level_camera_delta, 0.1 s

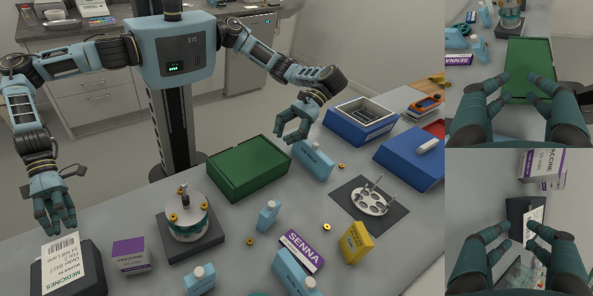R -370 528 284, 43 56 -71, 28 -83 -49, 24, tips 19 -20 131, 19 20 131, -19 20 131, -19 -20 131. L 203 465 564, -63 64 -44, -58 0 82, 24, tips 18 20 131, 19 -20 131, -19 -20 131, -19 20 131. Base. Camera 1430, 2 68 73, 100 -3 0

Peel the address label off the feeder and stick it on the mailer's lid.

R496501496498501501501t500500500i500500500m500500500r500500500 L500500500500500500499t500501500i500500500m500500500r500500500 B500500500
